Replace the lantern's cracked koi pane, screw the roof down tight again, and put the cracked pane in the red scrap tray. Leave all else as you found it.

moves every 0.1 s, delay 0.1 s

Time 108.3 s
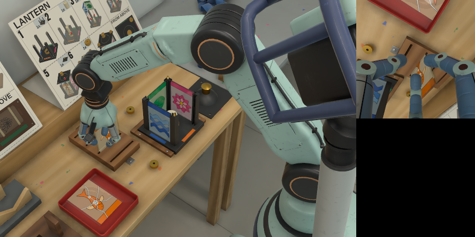C548 R449736446497600501420497560029t500477646i520511646m481512646e522631417

R496489542499501498500
R497491531
R498495520
R499497509
hold
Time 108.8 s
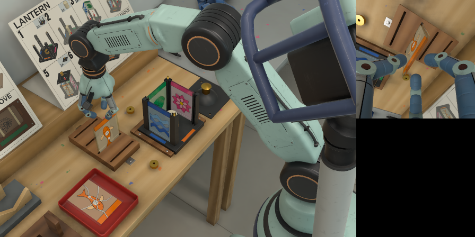C548 R447732463500600500420500561030t500477646i520511647m481512646e518636426

R499500500
hold
R500501500
R501505500
R501511500
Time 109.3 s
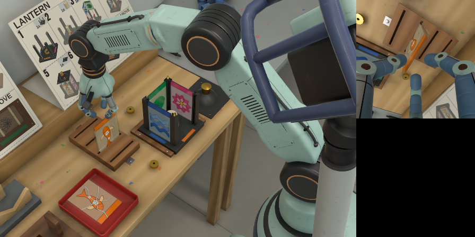C548 R447732463500600500420500561030t500477646i520511647m481512646e518637426

R501517501
R501521500
R500519500
R500514500
R500507500
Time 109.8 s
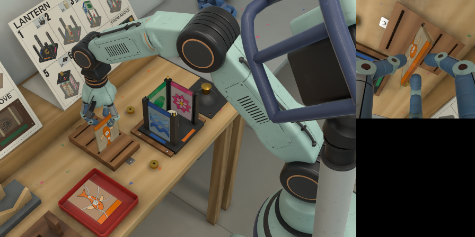C548 R447741464500600500421500561030t500477646i520511647m481512646e516639427

R500502500
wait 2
Rt500505500i495498500m503498500
hold
Rt500505500i495498500m503497500
Rt500505500i495497500m503498500
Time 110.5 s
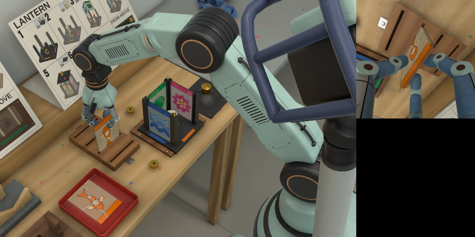C548 R447742464500600500421500561024t500480647i517510647m483511646e515640427

Rt500505500i495497500m504498500
Rt500505500i495497500m504498500
Rt500505500i495497499m504498500
Rt500505500i495497499m504498500
Rt500503500i497498500m504498500
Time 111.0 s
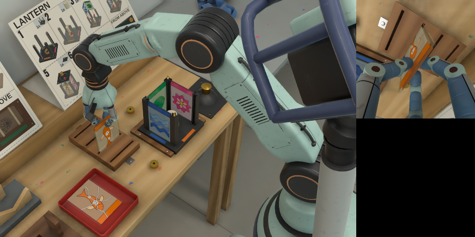C548 R447742464500600500421500561010t500488647i511506647m487507646e515640427

Rt500499500i500499500m504497500
Rm504497500
Rm505497499
Rm505496499
Rt500506497i493496496m506496496
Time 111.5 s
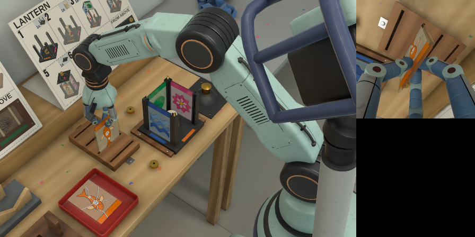C548 R447742464500600500421500561006t500487647i509506647m492505647e515640427

Rt500515493i484490490m514491490
Rt500521488i476486482m522486481
R500499500t500522487i476486481m523486480
R500493500
R500487500
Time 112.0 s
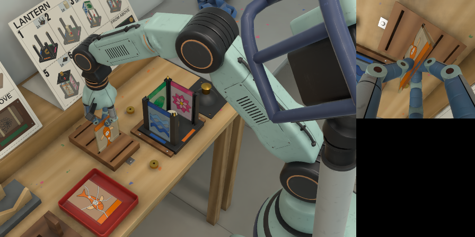C548 R447742464500600500421500561000t500490646i506504645m495504645e516639427

R500480500
R500472500
R502464501
R506459501
R512456502
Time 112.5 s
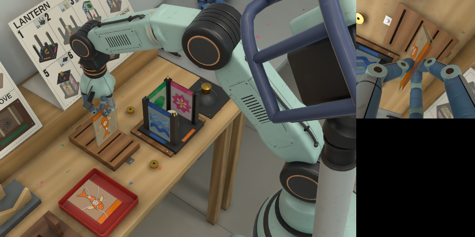C548 R448729464500600500420500561000t500490646i506504645m496504645e519635426

R519454504
R528459505
R536466506
R541474507
R545481508
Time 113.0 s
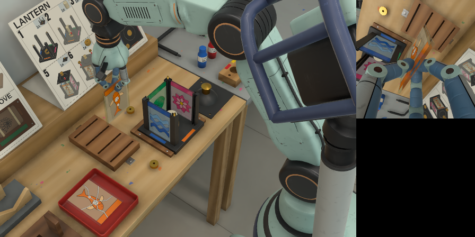C548 R460707466499600500420499561000t500490646i506504645m496504645e532625421

R547487509
R549492509
R550497509
R549500509
R546501509
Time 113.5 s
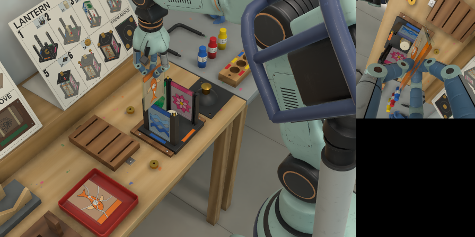C548 R486701471499600500420499561000t500490646i506504645m496504645e548616414

R542502508
R530502505
R518501503
R507500502
R502500501
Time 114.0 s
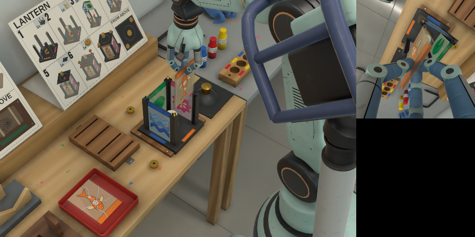C548 R505702475499600500421499561000t500490646i506504645m496504645e556614409

R500500500500500499500
hold
hold
R499504501499500499500
R499508501498501499500
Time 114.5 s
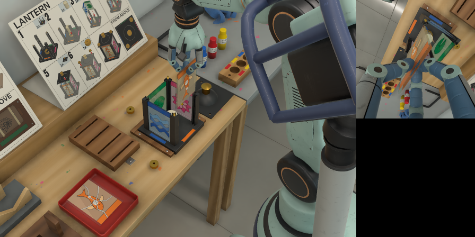C548 R506702475500600500420500561000t500490646i506504645m496504645e556614409

R499510501498501499500
R499511501
R500509500
R500507500
R500506500
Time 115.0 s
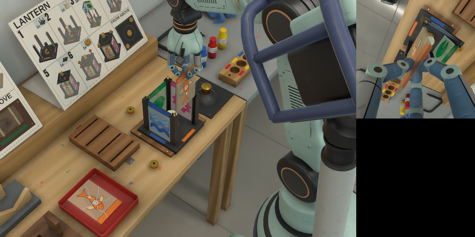C548 R505707476502600498421503561000t500490646i506504645m496504645e553615412

R500506500
hold
R500501500
hold
hold
R500505500
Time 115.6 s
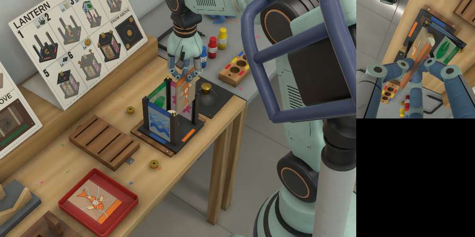C548 R505709476502600498421503561000t500490646i506504645m496504645e553615413

R500513500
R500522500
R500529500
R500533500
R500535500
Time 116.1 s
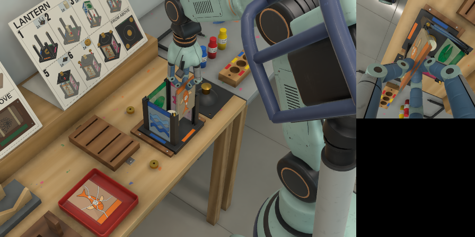C548 R505719476502600498421503561000t500490646i506504645m496504645e551616416

R500534500
R500530500
R500523500
R500516500
R500511500
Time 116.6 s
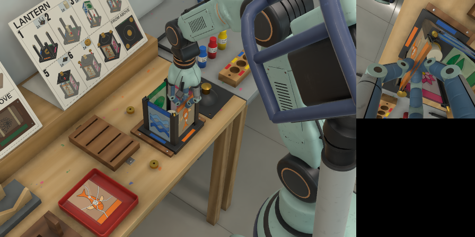C548 R505736476502600497421503561000t500490646i506504645m496504645e545620423

R500508500
hold
R499501500
hold
hold
Rt500511495i488493492m512492492
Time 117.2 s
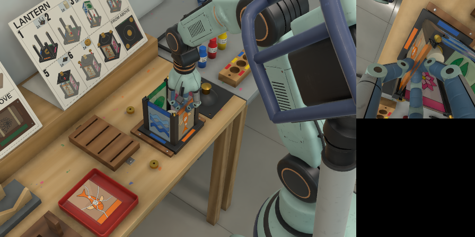C548 R505739476502600498421503561000t500489647i506504645m495504645e544621424

Rt500501500i499500500m501500500
Rt500498500i502501500m498501500
R500501500t500496500i503502500m497502500
Rt500490499i509505500m490505500
Rt500479499i517509501m482509501
Rt500486500
Rm489506501
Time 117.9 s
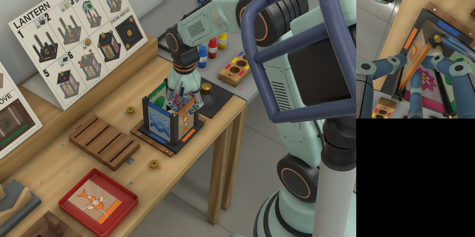C548 R505740476502600498421503561030t500472646i519511646m482511646e544621424

Ri505503500
Rm497501500
hold
hold
R500496500
R500491500
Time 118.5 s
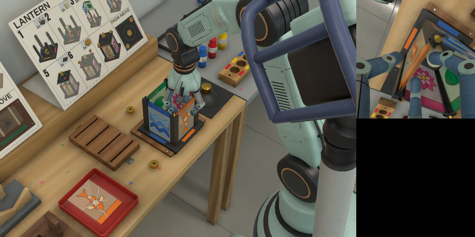C548 R505740476502600498421503561044t500469647i526515646m474515647e544621424

R501484502
R503478505
R507479515
R513485530
R518495540500499500500
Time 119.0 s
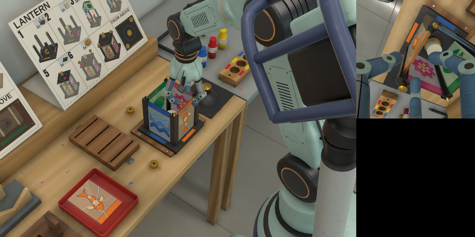C548 R507730480501600498421502561044t500469647i526515646m474515647e547619423

R520503544
R520508545501499500500
R520512545
R520519543502500500500
R518526539502500501500
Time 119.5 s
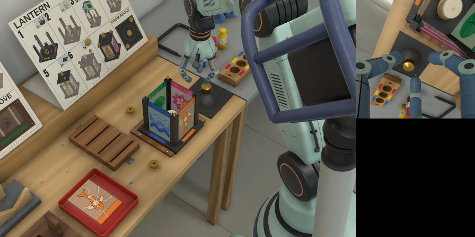C548 R518733505501600498420502560044t500469647i526515646m474515647e546627440

R514531531
R510536522501499500500
R506533512
R502523505
R500513501
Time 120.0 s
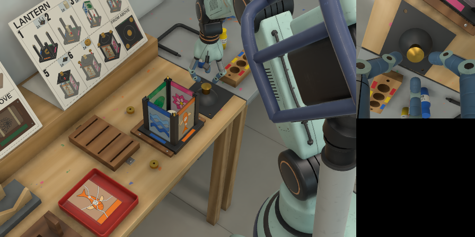C548 R523749518500600499420501560044t500469647i526515646m474515647e545635452

hold
R500501499501500500500
hold
R500500500
R500503500
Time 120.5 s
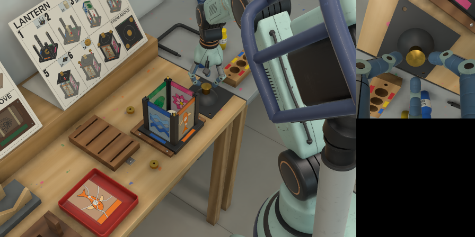C548 R524752518500600500420500560044t500469647i526515646m474515647e544636453

R500509500500499500500
R500514500
R500516500
R500516500
R500514500
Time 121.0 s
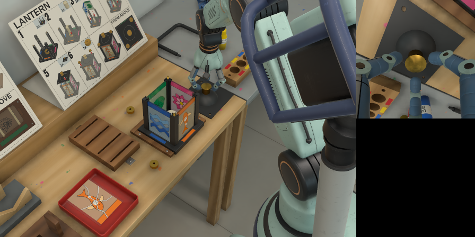C548 R524758518500600500419500559044t500469647i526515646m474515647e543639455

R500509499
R500504500
R500501500
hold
hold
Rt500506500i496498500m505498500
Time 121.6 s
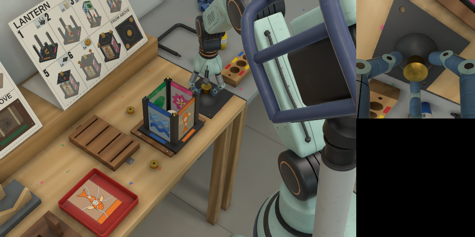C548 R524762518500600500419500559044t500469647i526515646m474515647e542641457

hold
Rt500506500i496498500m505497500
Rt500506500i496498500m505497500
Rt500506500i496498500m505497500
Rt500506500i496498500m505497500
